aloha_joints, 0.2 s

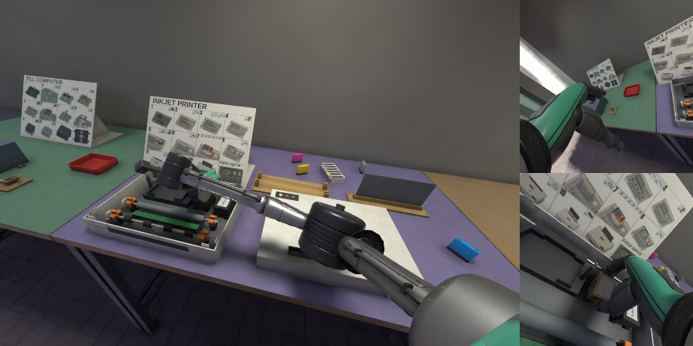R joints 74 9 -65 76 14 -97 82, 644 -29 39, 12 -5 -99, 84 -52 13, 50, tips 16 14 124, 24 79 125, 6 79 125, -10 42 56, -22 42 51. L joints 78 70 -19 104 68 -88 20, 532 395 374, 34 1 -94, -94 -1 -34, 96, tips 15 12 123, 21 -106 124, 4 -106 125, -13 -107 122, -28 -104 102. Torso joints 197. Base. Camera 169 -30 440, 78 -30 -56, -32 -94 6
[1.355, 1.223, -0.330, 1.823, 1.191, -1.534, 0.352, 1.00, 0.015, 0.012, 0.123, 0.021, -0.106, 0.124, 0.004, -0.106, 0.125, -0.013, -0.107, 0.122, -0.028, -0.104, 0.102, 1.292, 0.153, -1.129, 1.318, 0.248, -1.689, 1.434, 0.53, 0.016, 0.014, 0.124, 0.024, 0.079, 0.125, 0.006, 0.079, 0.125, -0.010, 0.042, 0.056, -0.022, 0.042, 0.051, 0.197, 0.000, 0.000, 0.000]

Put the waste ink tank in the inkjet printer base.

[1.356, 1.222, -0.331, 1.822, 1.191, -1.534, 0.352, 1.00, 0.015, 0.012, 0.123, 0.021, -0.106, 0.124, 0.004, -0.106, 0.125, -0.013, -0.107, 0.122, -0.028, -0.104, 0.102, 1.291, 0.152, -1.130, 1.316, 0.247, -1.686, 1.434, 0.54, 0.016, 0.012, 0.124, 0.024, 0.081, 0.125, 0.007, 0.081, 0.125, -0.011, 0.042, 0.056, -0.021, 0.041, 0.051, 0.197, 0.000, 0.000, 0.000]
